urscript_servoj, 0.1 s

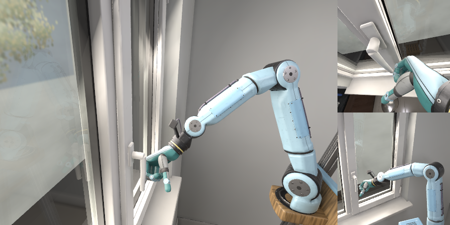R joints 31 19 54 114 20 11 32, 729 196 1408, -1 77 -64, 94 -20 -26, 30, tips 15 -12 123, 17 32 85, 6 33 82, -8 30 78, -19 32 72. Torso joints 884. Camera 602 662 1822, 16 -93 -33, -98 -19 5
servoj([0.5393, 0.3291, 0.9411, 1.9850, 0.3488, 0.1942, 0.5574])
rq_move(176)
set_thumb([0.015, -0.012, 0.123])
set_index([0.017, 0.032, 0.085])
set_middle([0.006, 0.033, 0.082])
set_ring([-0.008, 0.030, 0.078])
set_little([-0.019, 0.032, 0.072])
set_torso([0.884])

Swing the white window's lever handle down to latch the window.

servoj([0.6733, 0.3013, 1.0649, 2.0500, 0.3943, 0.1838, 0.5095])
set_index([0.019, 0.031, 0.083])
set_middle([0.006, 0.034, 0.082])
set_ring([-0.009, 0.030, 0.078])
set_little([-0.017, 0.033, 0.073])
